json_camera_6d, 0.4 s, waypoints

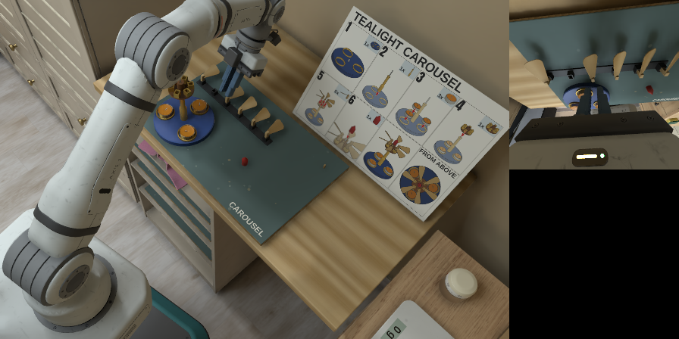R -67 -197 1126, -41 72 56, 69 65 -33, 11. Camera 938, 7 -52 -85
{"arm": {"position": [-0.067, -0.197, 1.126], "rotation": [0.601, -0.245, 0.761, 0.687, 0.645, -0.335], "gripper": 0.011}}

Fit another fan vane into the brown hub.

{"arm": {"position": [-0.069, -0.186, 1.145], "rotation": [0.600, -0.245, 0.761, 0.687, 0.645, -0.335], "gripper": 0.013}}
